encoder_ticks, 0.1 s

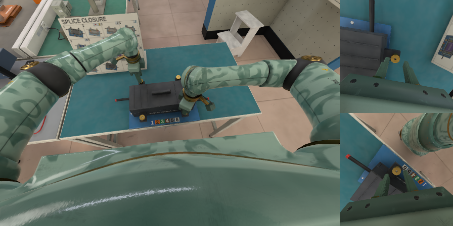R joints 69 35 -93 122 96 -105 -114, 332 -112 126, 1 0 -100, -82 57 -1, 38. L joints 73 15 -81 61 101 -99 163, 557 114 117, 0 0 -100, 100 -4 0, 38. Torso joints 401. Base. Camera 105 -6 614, 40 -4 -92, -10 -99 0
2837,2448,994,3434,3139,858,747,38,2879,2222,1123,2738,3197,922,3904,38,401,0,0,2048

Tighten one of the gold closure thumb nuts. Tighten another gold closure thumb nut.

2811,2446,1012,3427,3132,843,443,38,2878,2222,1123,2737,3195,924,3905,38,401,0,0,2048
